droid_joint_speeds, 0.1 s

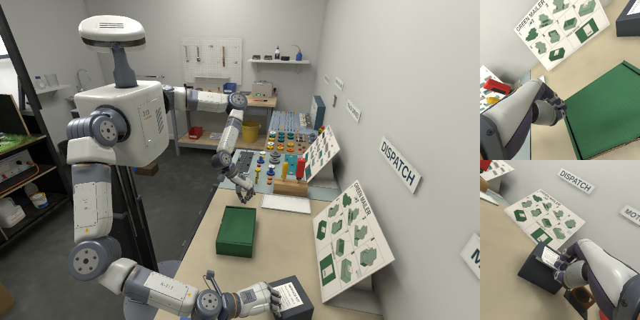R joints 13 37 -19 65 -53 28 85, 617 -331 86, 50 28 -82, 72 39 58, 3, tips 15 39 123, 21 57 125, 4 58 125, -13 55 122, -27 56 109. L joints 82 26 -125 114 26 -71 117, 469 79 143, 0 0 -100, -100 -4 0, 0, tips 15 -40 124, 21 -51 126, 4 -50 125, -12 -51 122, -28 -90 109. Torso joints 883. Base. Camera 592 -765 812, -15 87 -47, 98 17 1

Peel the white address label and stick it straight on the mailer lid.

[-0.05, 0.04, 0.00, 0.08, 0.00, -0.03, 0.03, 1.00, -0.001, 0.017, -0.005, 0.005, -0.014, 0.000, 0.009, -0.011, -0.004, 0.000, 0.000, 0.000, 0.000, 0.000, 0.000, 0.00, 0.00, 0.00, 0.00, 0.00, 0.00, 0.00, 1.00, 0.000, 0.000, 0.000, 0.000, 0.000, 0.000, 0.000, 0.000, 0.000, 0.000, 0.000, 0.000, 0.000, 0.000, 0.000, 0.000, 0.000, 0.000, 0.00]
